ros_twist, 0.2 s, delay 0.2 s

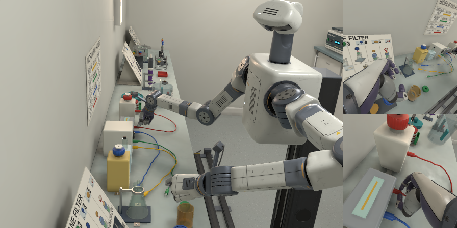R 542 -651 41, 38 22 -90, -4 -97 -26, 3, tips 16 35 105, 18 62 109, 6 45 63, -10 44 56, -22 42 51. L 381 260 243, -12 -69 -71, -99 17 0, 21, tips 17 -22 106, 17 -72 107, 6 -44 74, -10 -40 66, -21 -39 60. Base. Camera 515 1228 870, -8 -93 -37, -100 6 6

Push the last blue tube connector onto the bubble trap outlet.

right_twist: {linear: {x: -0.023, y: 0.251, z: 0.033}, angular: {x: -0.13, y: -0.01, z: 0.31}}
right_gripper: {position: 0.021}
right_thumb: {thumb_x: 0.000, thumb_y: 0.001, thumb_z: 0.005}
right_index: {index_x: -0.001, index_y: -0.005, index_z: 0.003}
right_middle: {middle_x: 0.000, middle_y: -0.005, middle_z: 0.010}
right_ring: {ring_x: 0.000, ring_y: 0.003, ring_z: 0.013}
right_little: {little_x: 0.005, little_y: -0.002, little_z: 0.017}
left_twist: {linear: {x: 0.000, y: 0.000, z: 0.000}, angular: {x: 0.00, y: 0.00, z: 0.00}}
left_gripper: {position: 0.021}
left_thumb: {thumb_x: 0.000, thumb_y: 0.000, thumb_z: 0.000}
left_index: {index_x: 0.000, index_y: 0.000, index_z: 0.000}
left_middle: {middle_x: 0.000, middle_y: 0.000, middle_z: 0.000}
left_ring: {ring_x: 0.000, ring_y: 0.000, ring_z: 0.000}
left_little: {little_x: 0.000, little_y: 0.000, little_z: 0.000}
cmd_vel: {linear: {x: 0.000, y: 0.000}, angular: {z: 0.00}}
